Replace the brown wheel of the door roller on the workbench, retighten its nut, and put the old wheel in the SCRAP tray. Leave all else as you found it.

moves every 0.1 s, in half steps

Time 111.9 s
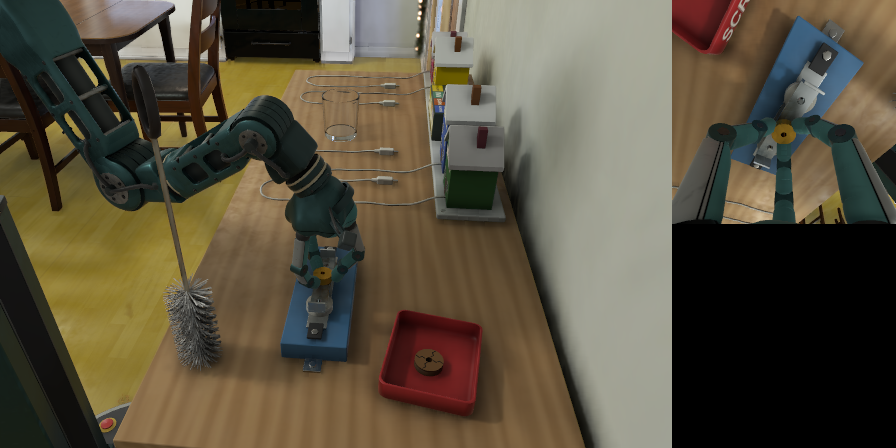C535 R495630406500600500401500512021t500481651i516510651m484509651e423601431

R500498500500504500500
hold
Rt500526485i467481475m532482476
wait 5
R500496500
hold
hold
Rt500514494i482489490m517490490
R500494500t500499500i499500500m501500500
Ri501500500m499500500
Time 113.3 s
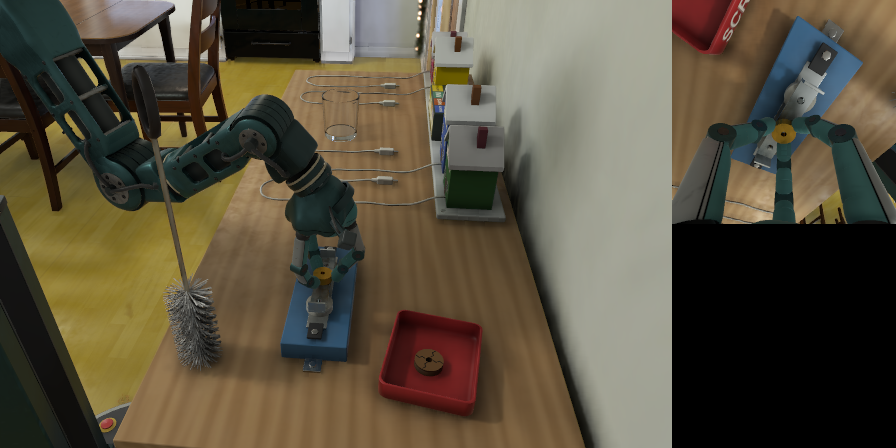C535 R495629406500600500401500513024t500479652i518510652m483510652e423601431

R500494500t500499500i501501500m499501500
R500486500t500499499i501501499m499500499
R499476502t500498499i502501499m499501499
R499458502t500491500i508505500m492505500
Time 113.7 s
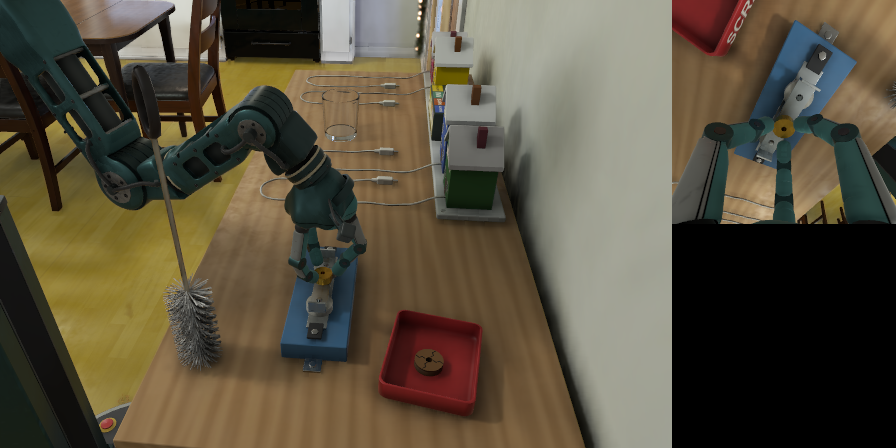C535 R495626406500600500401500514028t500477651i519511651m481511651e424601431

R499446502498500499500t500485501i513508501m486508501
R497446503497498492500t500481501i516510501m483510501
R495456503493496484500t500480501i517510501m483510501
R492464503488494477500t500485500i514508500m486508500
